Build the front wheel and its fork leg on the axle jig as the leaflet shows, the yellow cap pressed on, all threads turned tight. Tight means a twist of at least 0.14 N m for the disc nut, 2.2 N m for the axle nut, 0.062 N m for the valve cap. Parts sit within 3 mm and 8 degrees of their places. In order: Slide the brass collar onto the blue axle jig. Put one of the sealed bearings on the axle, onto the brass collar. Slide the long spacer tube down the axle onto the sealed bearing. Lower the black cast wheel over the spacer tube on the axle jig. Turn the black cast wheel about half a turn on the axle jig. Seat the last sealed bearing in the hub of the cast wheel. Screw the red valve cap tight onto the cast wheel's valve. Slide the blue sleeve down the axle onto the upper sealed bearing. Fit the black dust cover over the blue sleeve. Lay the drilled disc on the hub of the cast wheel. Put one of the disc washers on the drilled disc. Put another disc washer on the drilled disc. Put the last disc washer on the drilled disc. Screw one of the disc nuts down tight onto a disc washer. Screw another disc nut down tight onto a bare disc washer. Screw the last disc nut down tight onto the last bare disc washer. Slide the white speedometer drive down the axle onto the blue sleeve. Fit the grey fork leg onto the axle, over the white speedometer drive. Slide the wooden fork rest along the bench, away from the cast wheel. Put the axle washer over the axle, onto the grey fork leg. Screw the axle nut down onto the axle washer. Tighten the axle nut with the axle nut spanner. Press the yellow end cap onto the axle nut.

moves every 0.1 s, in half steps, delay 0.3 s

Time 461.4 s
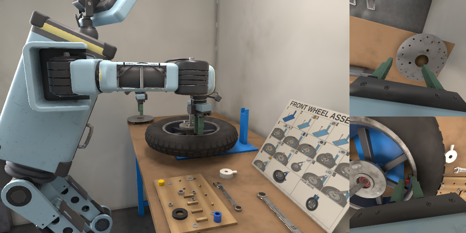C514 R523582503500600499556499417021e511518428 L444594647498600505475495597077e373516626

hold
R500500500
R500500500500500500479
hold
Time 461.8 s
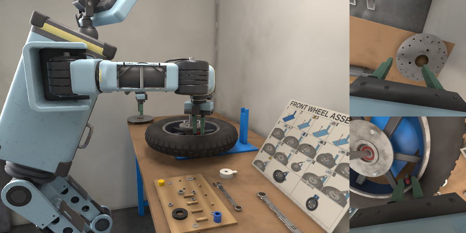C514 R523582503501600499592499462021e511518428 L444594647498600505475495597077e373516626

hold
hold
R500500500500508500500
R500500500500546500500e500494500
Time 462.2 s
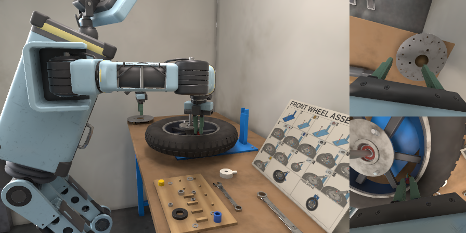C514 R523582503501600499592499462011e511518428 L444594647498600505475495597077e373516626

R500500500500586500500
R500500500500604500500
R500500500503606501500e501500497
R500500500503606501500
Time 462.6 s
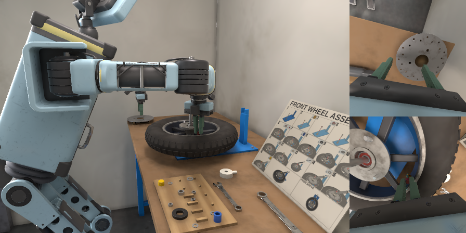C514 R523582503500600499580499441011e511518428 L444594647498600505475495597077e373516626

R500500500500606500500
R500500500500608500500e500498500
R500500500501608502500
R500500500501608502500
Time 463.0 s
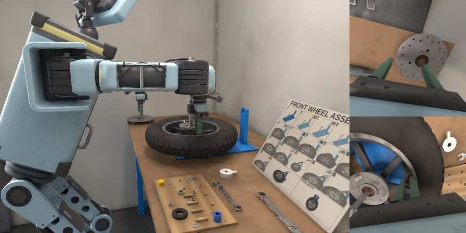C514 R523583504500600499513499401011e511518428 L444594647498600505475495597077e373516626

R500500500500606500500e499498498
R500500500500606500500
R500500500501608502500
R500500500501608502500e501498497
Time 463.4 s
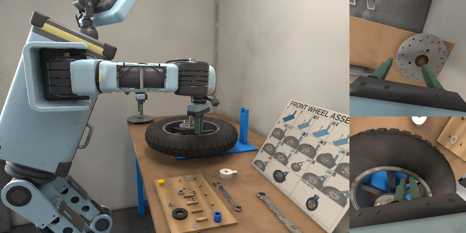C514 R523583504500600500436500423011e511518427 L444594647498600505475495597077e373516626

R500500500501606502500
R500500500499606503500
R500500500501608502500e500500500
R500500500500608500500
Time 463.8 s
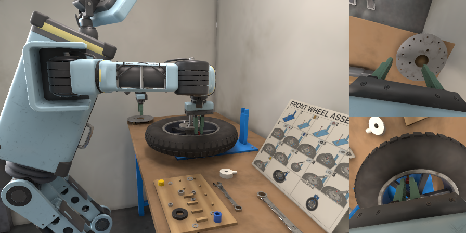C514 R523583504500600501400500494011e511518427 L444594647498600505475494597077e373515626

R500500500501608502500
R500500500501608502500e500500500
R500500500500606500500
R500500500500606500500
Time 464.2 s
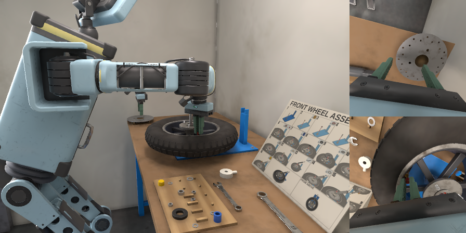C514 R523583504501600500428501569011e511518427 L444594647498600505475495597077e373516626

R500500500501608502500e500500500
R500500500501608502500
R500500500500608500500
R500500500500608500500e500500500
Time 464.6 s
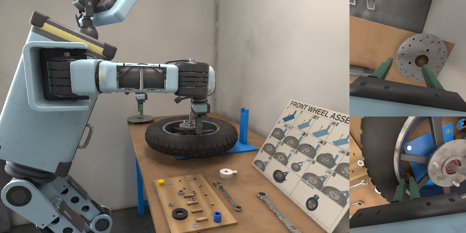C514 R523583504501600500500500600011e511519427 L444594647498600505475495597077e373516626

R500500500500608500500
R500500500500608500500
R500500500500600500500e500500500
R502500499500564500500
